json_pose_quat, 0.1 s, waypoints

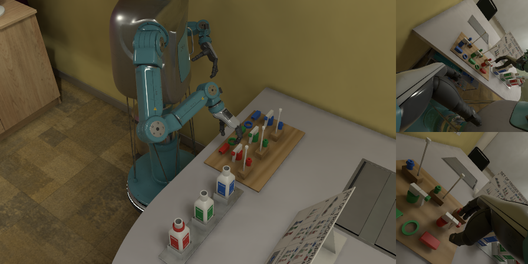R 361 -264 131, 0 -1 -100, 89 -46 0, 51, tips 15 14 125, 21 80 126, 4 80 126. L 190 133 183, -32 -92 -22, -80 14 58, 96, tips 15 12 123, 21 -106 124, 4 -106 125. Base. Camera 428 -1448 1281, -12 71 -69, 99 16 -1
{"right": {"position": [0.361, -0.264, 0.131], "rotation": [0.003, 0.854, 0.521, -0.001], "gripper": 0.051, "thumb": [0.015, 0.014, 0.125], "index": [0.021, 0.080, 0.126], "middle": [0.004, 0.080, 0.126]}, "left": {"position": [0.190, 0.133, 0.183], "rotation": [0.595, 0.629, -0.464, 0.185], "gripper": 0.096, "thumb": [0.015, 0.012, 0.123], "index": [0.021, -0.106, 0.124], "middle": [0.004, -0.106, 0.125]}, "base": [0.000, 0.000, 0.000]}

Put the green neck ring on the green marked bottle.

{"right": {"position": [0.371, -0.202, 0.091], "rotation": [0.004, 0.850, 0.527, -0.005]}, "left": {"position": [0.191, 0.133, 0.183], "rotation": [0.598, 0.624, -0.466, 0.189]}}
